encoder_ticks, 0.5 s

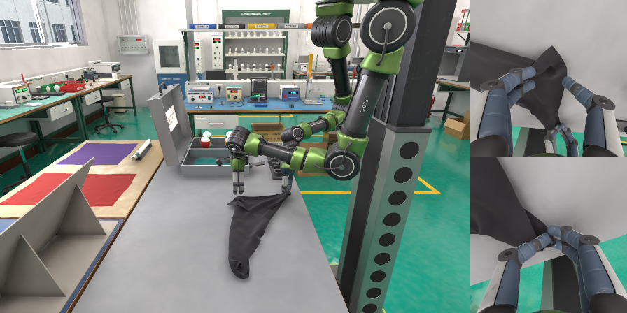R joints -33 -33 118 29 -55 133, 246 -63 32, 0 1 -100, -34 -94 0, 0, tips 0 -4 141, 12 7 145, -12 8 144. L joints -22 2 98 35 -82 116, 453 5 83, 0 1 -100, 6 -100 -1, 42, tips 0 30 145, 12 -29 147, -12 -29 147. Torso joints 715. Base. Camera 457 1003 634, 1 -92 -39, -100 0 -1
1675,1678,3388,2374,1422,3556,0,0,-4,141,12,7,145,-12,8,144,1800,2073,3163,2451,1112,3365,42,0,30,145,12,-29,147,-12,-29,147,715,0,0,2048

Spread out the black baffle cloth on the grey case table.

1676,1678,3388,2375,1422,3555,0,0,12,131,12,-9,136,-12,-8,136,1796,2169,3019,2498,885,3008,43,0,31,145,12,-30,147,-12,-30,147,715,0,0,2048
